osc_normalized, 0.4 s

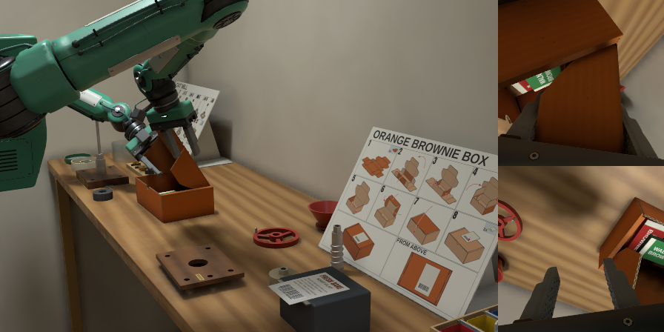R 491 -1 201, 33 1 -94, -54 82 -18, 49. L 528 241 116, 40 -72 -57, 81 -1 58, 69. Base. Camera -32 -1345 521, 45 86 -24, 88 -47 -3

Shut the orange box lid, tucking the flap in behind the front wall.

[0.130, 0.056, 0.175, -0.163, 0.305, 0.740, -0.10, 0.000, 0.000, 0.000, 0.003, -0.004, -0.001, -0.14, 0.000, 0.000, 0.000]
